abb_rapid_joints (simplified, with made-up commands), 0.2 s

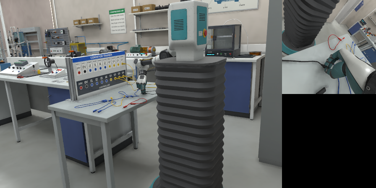R joints 41 10 42 40 -102 -121, 480 -246 803, 3 2 -100, -42 91 0, 3, tips 16 38 124, 25 56 125, 7 56 125, -10 43 56, -22 42 51. Torso joints 432. Base. Camera -586 1253 1256, 57 -78 -25, -82 -58 -6
MoveAbsJ [41.0,10.3,41.9,40.1,-101.7,-121.5], v10, fine, tool0;
g_MoveTo 3.4;
Set_thumb [15.7,37.6,124.3];
Set_index [24.8,55.7,125.1];
Set_middle [6.5,56.4,125.3];
Set_ring [-9.9,43.2,55.9];
Set_little [-22.0,42.1,50.7];
Set_torso [431.8];
Set_base [0.0,0.0,0.0];

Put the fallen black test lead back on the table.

MoveAbsJ [41.0,10.3,41.9,40.2,-101.7,-121.4], v10, fine, tool0;
g_MoveTo 0.0;
Set_thumb [19.2,59.6,115.2];
Set_index [21.9,44.7,120.5];
Set_middle [5.8,46.9,120.6];
Set_ring [-10.0,43.4,55.9];
Set_little [-21.6,42.1,50.6];
Set_base [0.1,0.0,0.0];
